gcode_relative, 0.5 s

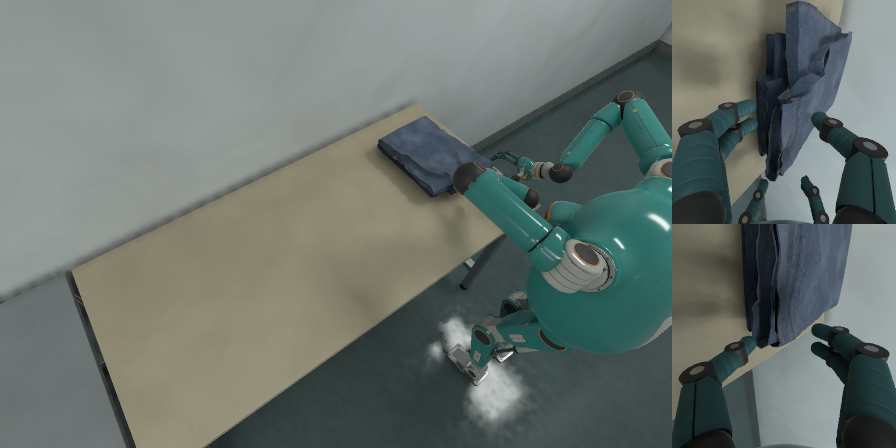R 467 -163 103, 82 10 -56, 56 4 83, 61, tips 0 -40 145, 12 38 147, -12 39 147. L 457 -5 106, 81 -6 -58, 58 -4 82, 61, tips 0 40 145, 12 -38 146, -12 -38 147. Base. Camera 40 963 1195, 44 -35 -83, -59 -81 3

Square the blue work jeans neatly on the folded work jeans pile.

T1 G91 G1 X-4.3 Y0.5 Z1.7 A0.0 B0.0 C0.0 S61.0
T2 G91 G1 X-3.7 Y-0.4 Z0.5 A0.0 B0.0 C0.0 S60.8
